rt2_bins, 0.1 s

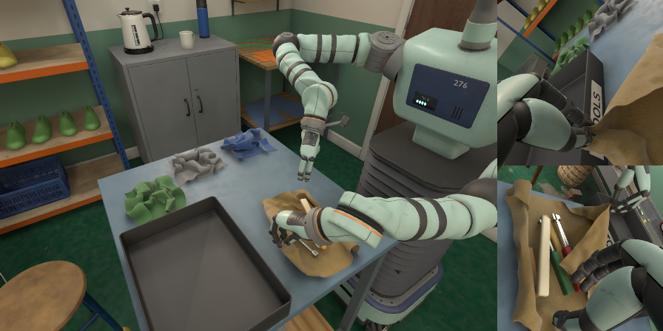R 491 -90 100, 0 -1 -100, 82 58 0, 34, tips 13 16 104, 18 62 105, 3 62 105. L 684 56 98, 7 -16 -98, -42 89 -18, 0, tips 10 -34 105, 18 -39 104, 4 -40 106. Base. Camera 935 335 576, -41 -68 -60, -85 52 -1

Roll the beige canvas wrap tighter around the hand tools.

0 128 129 128 128 128 126 147 128 128 128 128 128 128 128 128 128 128 128 128 128 128 128 255 128 128 128 128 128 128 128 128 128 128 128 128
